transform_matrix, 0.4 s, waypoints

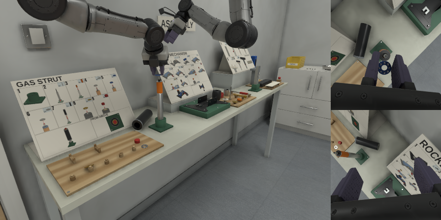R 304 -165 1168, 37 44 -82, 76 -65 0, 94. L 201 46 1049, 26 -48 -84, -88 -48 0, 25. Base. Camera -330 670 1168, 59 -73 -34, -79 -62 -3
right matrix: 0.530 0.763 0.370 0.304 0.627 -0.646 0.436 -0.165 0.571 0.001 -0.821 1.168; gripper: 0.094
left matrix: 0.404 -0.876 0.264 0.201 -0.736 -0.482 -0.475 0.046 0.544 -0.002 -0.839 1.049; gripper: 0.025
base: 0.000 0.000 0.000

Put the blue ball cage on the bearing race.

right matrix: 0.530 0.763 0.370 0.304 0.627 -0.646 0.435 -0.165 0.571 0.001 -0.821 1.168
left matrix: 0.392 -0.882 0.260 0.210 -0.753 -0.470 -0.460 0.027 0.528 -0.015 -0.849 1.048; gripper: 0.018
